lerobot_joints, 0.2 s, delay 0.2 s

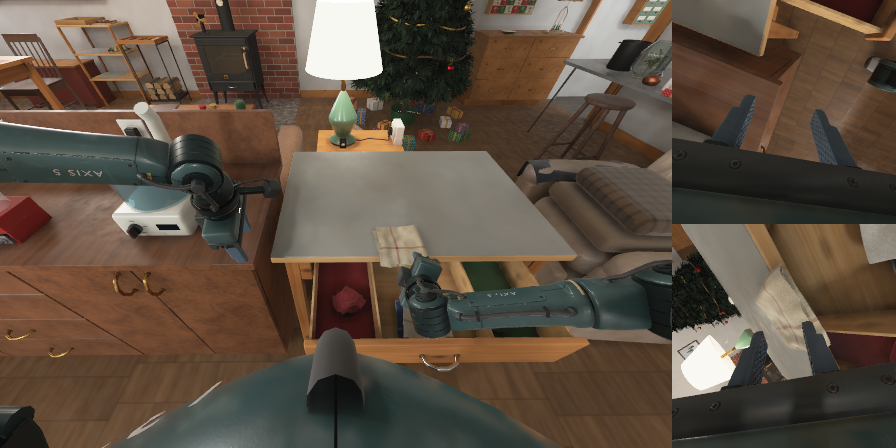R joints 60 44 -108 116 -9 -83 33, 474 -194 812, 84 -17 -51, -45 29 -84, 40. L joints 110 46 -118 118 -96 69 -12, 439 188 941, 21 2 -98, -97 -10 -21, 62. Torso joints 390. Base. Head 0 45. Camera 111 0 1320, 71 0 -71, 0 -100 0
{"right_j1.pos": 60.3, "right_j2.pos": 43.6, "right_j3.pos": -107.9, "right_j4.pos": 116.0, "right_j5.pos": -8.6, "right_j6.pos": -83.2, "right_j7.pos": 33.2, "right_grip.pos": 36, "left_j1.pos": 110.1, "left_j2.pos": 46.0, "left_j3.pos": -117.9, "left_j4.pos": 117.9, "left_j5.pos": -96.0, "left_j6.pos": 69.2, "left_j7.pos": -12.2, "left_grip.pos": 56, "t1.pos": 390.1, "forward.pos": 0.0, "left.pos": 0.0, "turn_left.pos": 0.0, "pan.pos": 0.0, "tilt.pos": 45.1}

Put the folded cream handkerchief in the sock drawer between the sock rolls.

{"right_j1.pos": 58.4, "right_j2.pos": 44.3, "right_j3.pos": -113.6, "right_j4.pos": 114.0, "right_j5.pos": -22.1, "right_j6.pos": -81.0, "right_j7.pos": 32.7, "right_grip.pos": 36, "left_j1.pos": 110.1, "left_j2.pos": 46.0, "left_j3.pos": -117.9, "left_j4.pos": 117.9, "left_j5.pos": -96.0, "left_j6.pos": 69.2, "left_j7.pos": -12.2, "left_grip.pos": 56, "t1.pos": 390.1, "forward.pos": 0.0, "left.pos": 0.1, "turn_left.pos": 0.0, "pan.pos": 0.0, "tilt.pos": 45.1}
